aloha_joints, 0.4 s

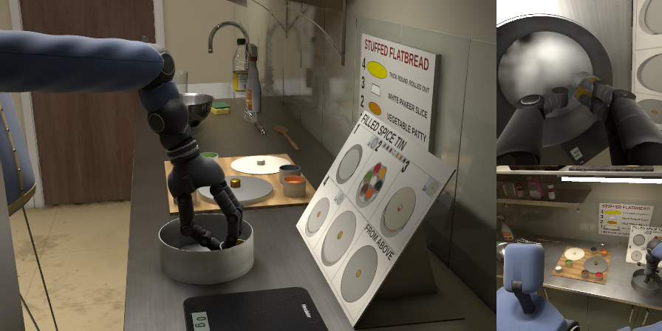R joints 121 50 -117 117 -71 -4 159, 778 -304 55, 37 -3 -93, 93 -7 37, 6, tips 0 -18 176, 15 11 178, -15 10 178. Torso joints 583. Base. Camera 983 -1384 560, -13 94 -30, 99 13 -1
[2.115, 0.865, -2.048, 2.039, -1.238, -0.073, 2.776, 0.04, 0.000, -0.018, 0.176, 0.015, 0.011, 0.178, -0.015, 0.010, 0.178, 0.583, 0.000, 0.000, 0.000]

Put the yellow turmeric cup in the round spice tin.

[2.111, 0.865, -2.048, 2.037, -1.236, -0.077, 2.775, 0.06, 0.000, -0.020, 0.176, 0.015, 0.013, 0.178, -0.015, 0.012, 0.178, 0.583, 0.000, 0.000, 0.000]
